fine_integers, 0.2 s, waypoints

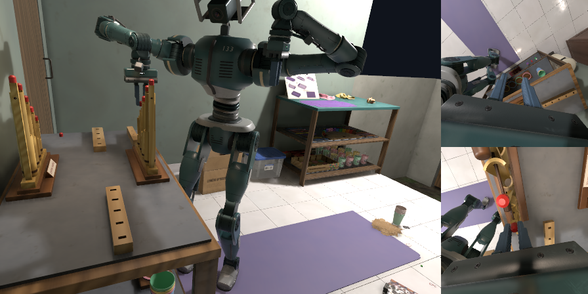R 400 -150 241, 0 0 -100, 75 -66 0, 15. L 316 315 365, 0 0 -100, 100 2 0, 31. Base. Camera 1231 541 456, -87 -37 -33, -42 90 8
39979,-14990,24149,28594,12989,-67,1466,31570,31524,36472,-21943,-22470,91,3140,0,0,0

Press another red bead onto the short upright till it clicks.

39879,-14890,23849,28593,12990,-72,0,31568,31530,36470,-21942,-22472,92,3140,14,15,-2
